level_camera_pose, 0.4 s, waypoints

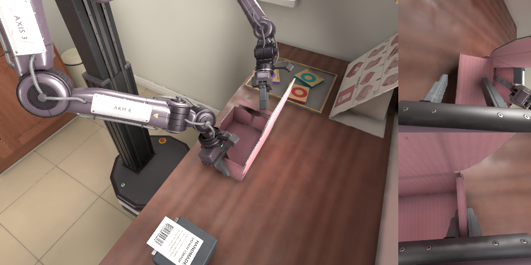R 85 657 391, 40 88 -27, -54 -1 -84, 9. L 236 616 635, -3 64 -77, -37 -72 -58, 62. Base. Camera 679, -1 77 64, 100 1 0
R521664348540588473446499416009 L559654409497564423463428442062 B500500500

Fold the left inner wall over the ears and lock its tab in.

R521665348542586472445500416008 L557653404501565424461430440050
